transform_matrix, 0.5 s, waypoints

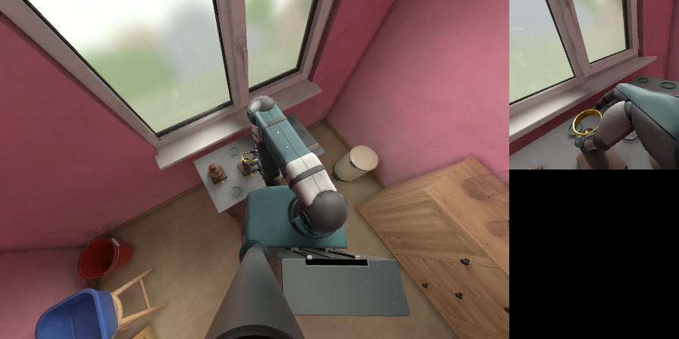R 410 213 148, 30 77 -57, 93 -37 0, 36, tips 17 11 125, 15 80 126, 6 44 65. Camera -4 174 1023, 36 0 -93, 1 -100 0
matrix: 0.206 0.931 0.302 0.410 0.529 -0.366 0.766 0.213 0.823 0.002 -0.568 0.148; gripper: 0.036; thumb: 0.017 0.011 0.125; index: 0.015 0.080 0.126; middle: 0.006 0.044 0.065

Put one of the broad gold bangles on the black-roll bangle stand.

matrix: 0.195 0.939 0.285 0.402 0.531 -0.345 0.774 0.220 0.825 0.000 -0.565 0.127; gripper: 0.021; thumb: 0.018 0.018 0.124; index: 0.016 0.074 0.125
